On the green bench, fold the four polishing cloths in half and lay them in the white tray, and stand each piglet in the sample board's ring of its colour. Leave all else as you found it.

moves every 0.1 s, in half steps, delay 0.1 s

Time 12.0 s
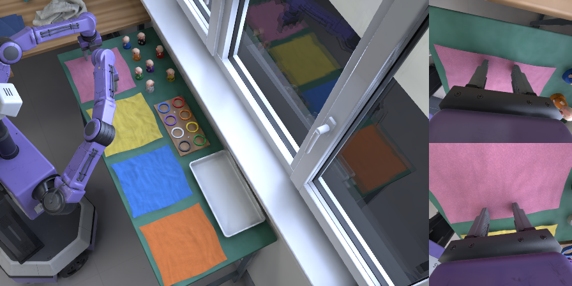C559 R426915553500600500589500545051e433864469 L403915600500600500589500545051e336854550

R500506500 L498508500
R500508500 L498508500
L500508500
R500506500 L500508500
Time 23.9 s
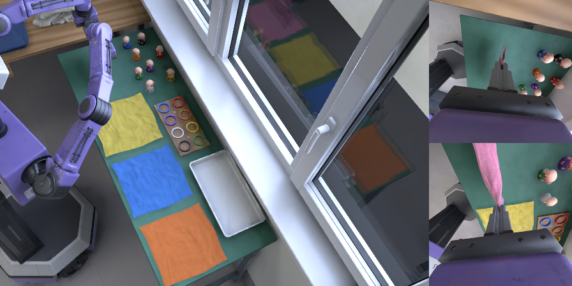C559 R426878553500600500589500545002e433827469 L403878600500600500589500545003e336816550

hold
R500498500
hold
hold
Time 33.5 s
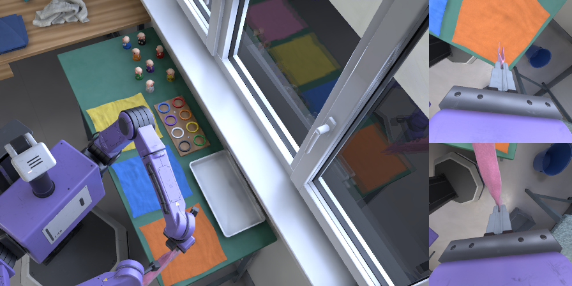C559 R476876330500600500576500435002e400817296 L510876370500600500575500434003e472794440

B500500551
B500500559
B500500565
B500500571
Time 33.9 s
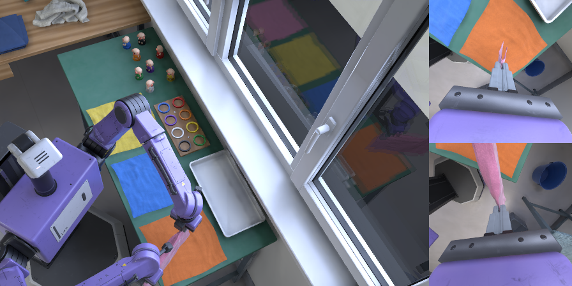C559 R487877344500600500585500447002e417817299 L515877388499600500585500447003e467795452

R500500502500498500500 L500500502 B500500575
B500500578
R500498502 B500500581
B500500582
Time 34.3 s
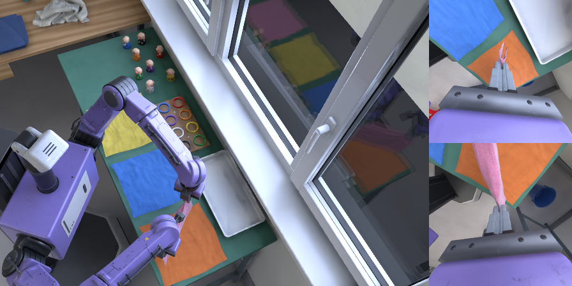C559 R499877367500600500594500467002e440817307 L516877416499600500594500466003e455795468

B500500583
B500500581
B500500579
B500500575
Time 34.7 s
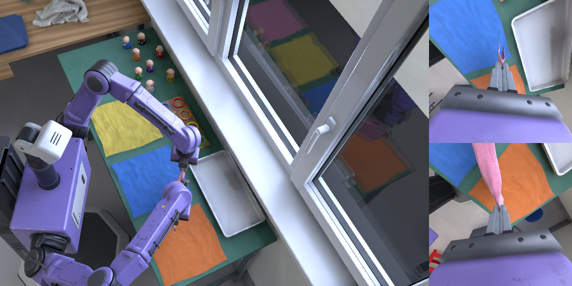C559 R506877395500600499600500491002e463817323 L510877447500600499600500490003e439795481

B500500571
B500500565
B500500559
B500500551
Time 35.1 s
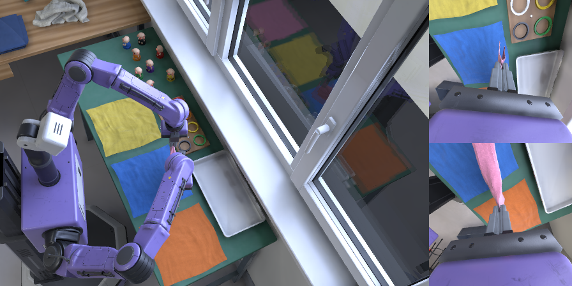C559 R506876419500600499599500513002e480817340 L499877471500600499599500512003e422795490

B500500543
R500500498 B500500534
L500498498 B500500525
R501500496 B500500516
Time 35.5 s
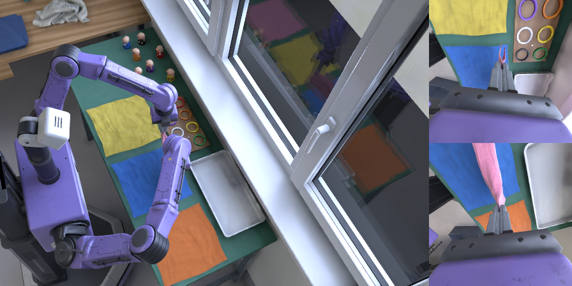C559 R504876435500600499597500526002e488817353 L490877485500600499597500525003e411795493

L503500497
hold
hold
hold
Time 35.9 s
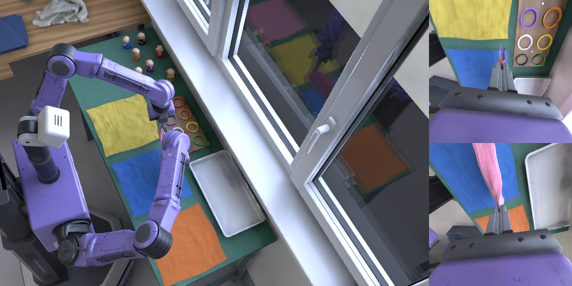C559 R503877438500600499596500529002e490817355 L488877488500600499596500528003e409795494

hold
hold
hold
hold
Le499510527
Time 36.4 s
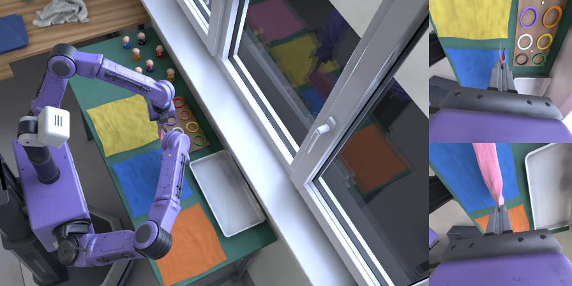C559 R503877437500600499596500529002e490817355 L488877488500600499596500528003e409795494

Le501524560
L500500500e503538585
Le506550592
Le507558588
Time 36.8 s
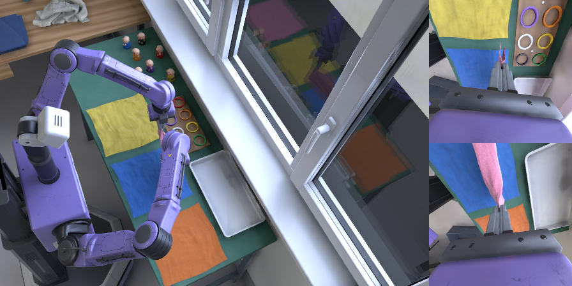C559 R503876437500600500596500529002e490817355 L488877487500600499596500528003e409798502

Le511564581
Le514568576
Le516570568
Le518572560
